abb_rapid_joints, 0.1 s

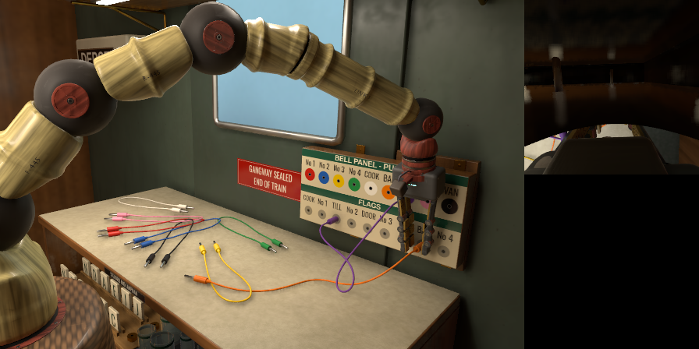R joints 11 40 16 59 7 56 -35, 820 -125 123, 18 7 -98, 35 -94 0, 28. Torso joints 190. Base. Camera 156 -710 486, 43 87 -25, 90 -44 1
MoveAbsJ [11.2,39.9,16.0,58.6,7.4,55.7,-35.0], vmax, fine, tool0;
g_MoveTo 27.7;
Set_torso [189.8];
Set_base [0.0,0.0,0.0];

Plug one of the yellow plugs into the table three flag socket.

MoveAbsJ [11.6,38.1,16.4,60.1,7.5,55.6,-35.5], vmax, fine, tool0;
Set_base [0.1,0.0,0.0];
